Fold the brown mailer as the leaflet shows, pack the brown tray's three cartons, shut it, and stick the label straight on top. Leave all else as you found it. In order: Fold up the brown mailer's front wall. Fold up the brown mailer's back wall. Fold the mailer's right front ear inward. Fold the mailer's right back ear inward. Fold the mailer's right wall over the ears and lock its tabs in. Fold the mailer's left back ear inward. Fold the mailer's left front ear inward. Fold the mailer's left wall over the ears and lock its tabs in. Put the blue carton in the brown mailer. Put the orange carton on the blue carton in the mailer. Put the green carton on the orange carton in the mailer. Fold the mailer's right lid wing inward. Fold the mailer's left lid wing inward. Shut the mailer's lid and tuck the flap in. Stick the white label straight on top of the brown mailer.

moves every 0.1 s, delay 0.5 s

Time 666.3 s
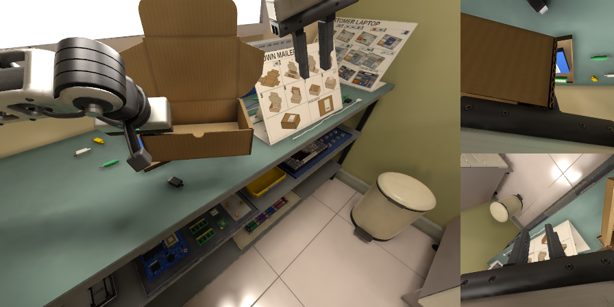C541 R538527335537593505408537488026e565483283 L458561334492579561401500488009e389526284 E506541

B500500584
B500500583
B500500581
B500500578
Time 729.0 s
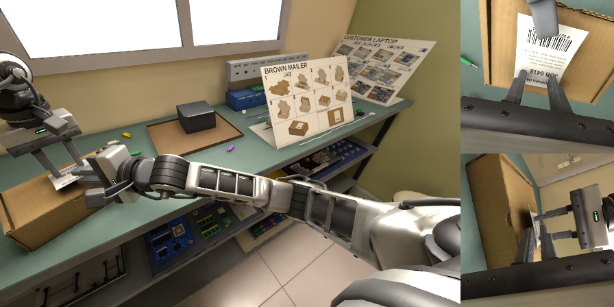C538 R421567318403518518484402512011e541582313 L405573328497600502439500421036e397531256 E472538

R517478535 L520500484
R515476534 L514507488
R513477532 L505509496
R508485520 L501506500
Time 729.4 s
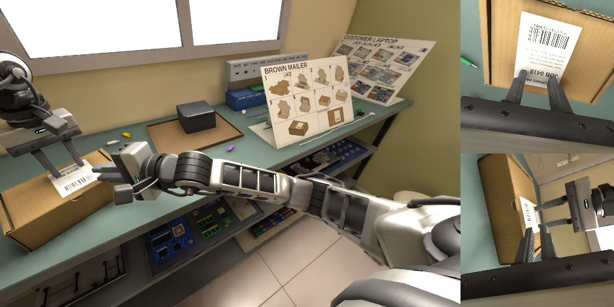C538 R433566322403519518483402513011e556578316 L406573327497600502439500421036e397530255 E472538

R503495507 L500502500
L503497498
L507493495
L515494489
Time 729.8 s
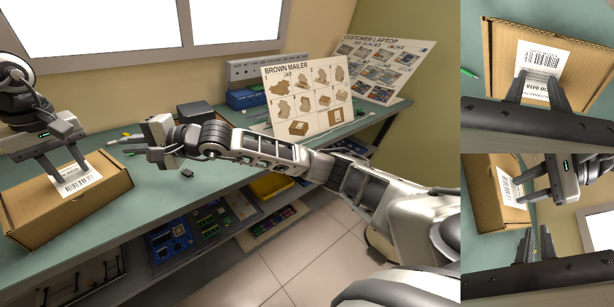C538 R441556337403518518484402513011e564565323 L412574322497600502439500421036e394532253 E472538

L520501484
L514507488
L505509496
hold
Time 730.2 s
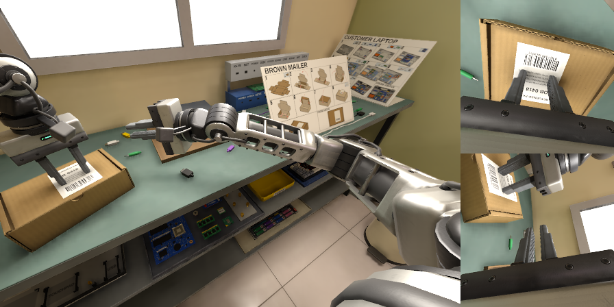C538 R442554340403519517484402513011e565563323 L413572321497600502439500421036e394531252 E472538

L500503500
hold
hold
hold
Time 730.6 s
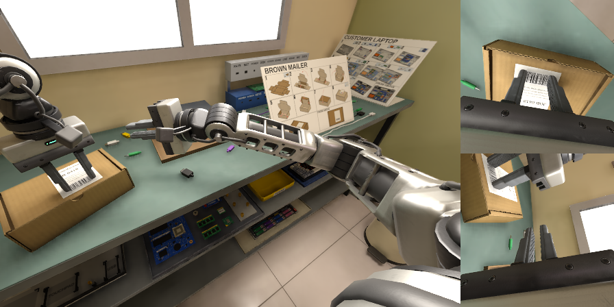C538 R442554340403519518484402513011e565563323 L419574317497600502439500421036e392533251 E472538

hold
R499501500
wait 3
R505493506500500500540 L499485500
R508487511500500500540e509483505 L498466498500500500534e501477500
R507489509500500500540 L496456494e499465494
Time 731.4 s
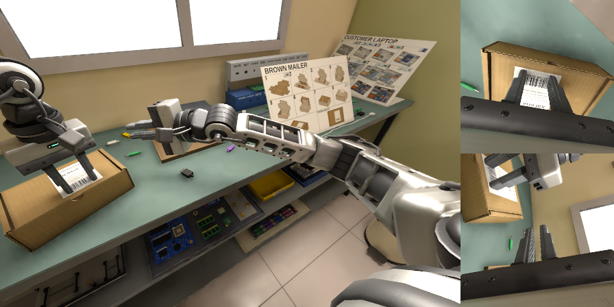C538 R442554340403519518484402513011e564563323 L419574317497600502439500421036e392533251 E472538

R502496503500500500529 L492458490e498463489
R500500500 L489459488e498465487
L490462488e500467487
L494476492e500479490
L498492497
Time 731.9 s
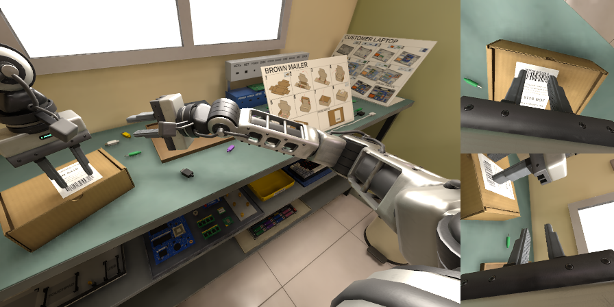C538 R444551343403518518484402512051e567558324 L419565316497600502439500421062e392524250 E472538

hold
hold
hold
hold
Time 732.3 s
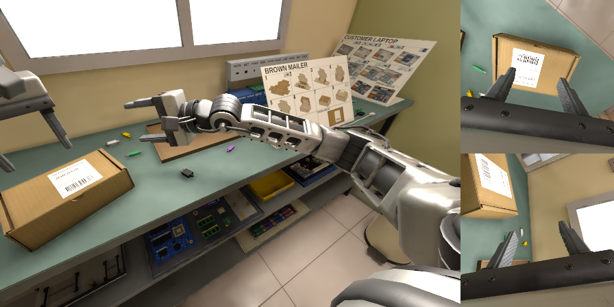C538 R444550343403518518484402512069e567558325 L415548311497600503439500421070e392511244 E472538

hold
hold
hold
hold
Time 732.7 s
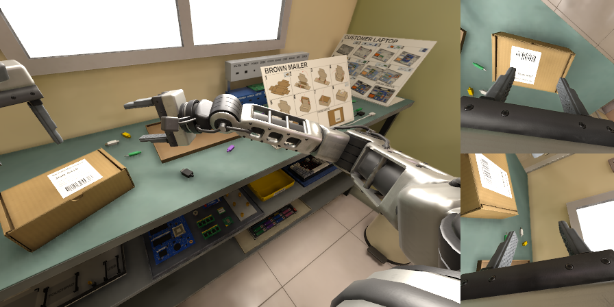C538 R444550343403518518484402513069e567558324 L414547311497600502439500421070e392511244 E472538

hold
hold
hold
hold
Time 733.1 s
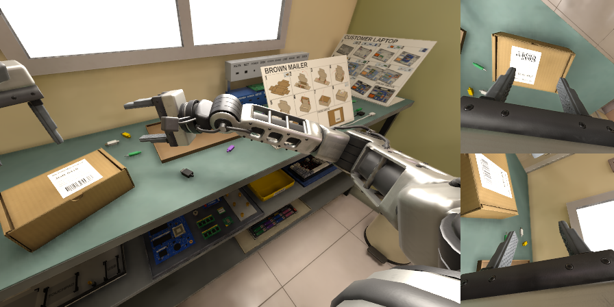C538 R444551343403519518484402513069e567558324 L414547311497600502439500421070e392511244 E472538

hold
hold
hold
hold
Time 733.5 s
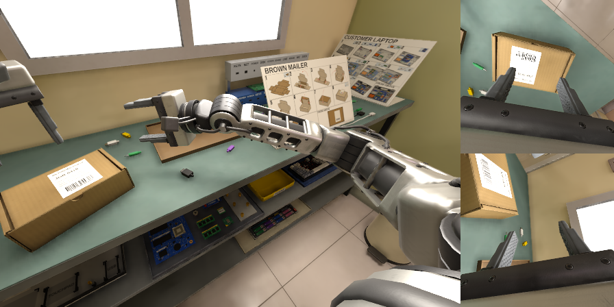C538 R444551343403519518484402513069e567558324 L414547311497600502439500421070e392511244 E472538

done
